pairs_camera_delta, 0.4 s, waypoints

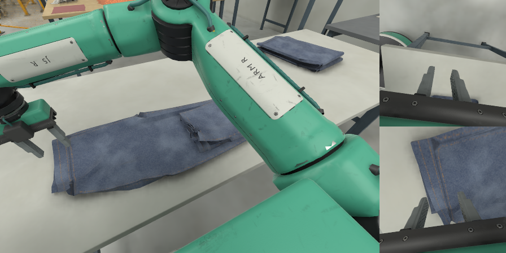R -352 52 441, 9 66 74, 89 -39 24, 54. L -503 130 298, -3 66 75, -44 -68 59, 30. Base. Head -26 46. Camera 1241, 0 -70 -72

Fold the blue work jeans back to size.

R: position x=-12 y=+15 z=+9 rotation rx=+0.1 ry=-0.3 rz=+0.3 grip=+1 | L: position x=+1 y=+0 z=+0 rotation rx=+0.5 ry=-0.2 rz=+0.2 | base forward=+0 left=+0 turn_left=+0.0 | head pan=+0.6 tilt=+0.0
